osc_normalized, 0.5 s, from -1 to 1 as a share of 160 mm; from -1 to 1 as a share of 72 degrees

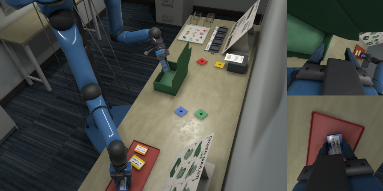R 513 -581 843, 11 -22 -97, -89 -46 0, 49. L 457 88 994, 50 -42 -76, 20 -80 57, 70. Base. Camera 877 -897 1923, -36 58 -73, 89 44 -8

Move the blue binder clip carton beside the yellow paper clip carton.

[-0.004, 0.002, 0.002, 0.000, 0.000, 0.000, 0.08, 0.000, 0.000, 0.000, 0.000, 0.000, 0.000, -0.50, 0.000, 0.000, 0.000]
